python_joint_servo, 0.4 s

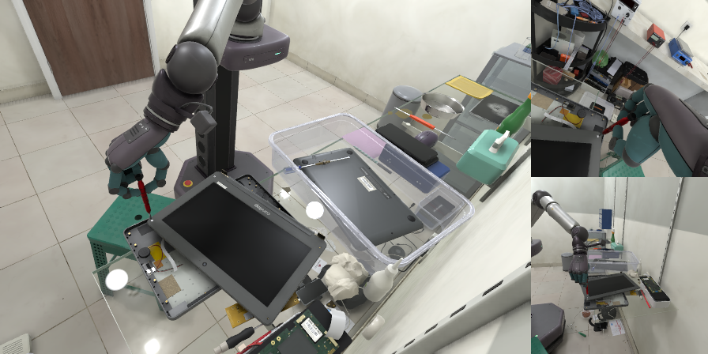R joints 39 58 -15 58 -25 40 72, 503 -566 96, 8 -5 -99, -14 -99 4, 1, tips 18 34 107, 19 55 108, 7 45 63, -11 44 56, -22 42 51. Torso joints 692. Camera 878 -663 503, -48 53 -70, 65 75 12
arm.servo_j([0.679, 1.008, -0.260, 1.007, -0.434, 0.695, 1.248])
arm.gripper.move(0.001)
arm.move_thumb(0.018, 0.034, 0.107)
arm.move_index(0.019, 0.055, 0.108)
arm.move_middle(0.007, 0.045, 0.063)
arm.move_ring(-0.011, 0.044, 0.056)
arm.move_little(-0.022, 0.042, 0.051)
torso.move(0.692)

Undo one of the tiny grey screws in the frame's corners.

arm.servo_j([0.630, 1.261, -0.393, 0.526, -0.336, 1.318, 1.687])
arm.gripper.move(0.000)
arm.move_thumb(0.018, 0.040, 0.104)
arm.move_index(0.020, 0.049, 0.104)
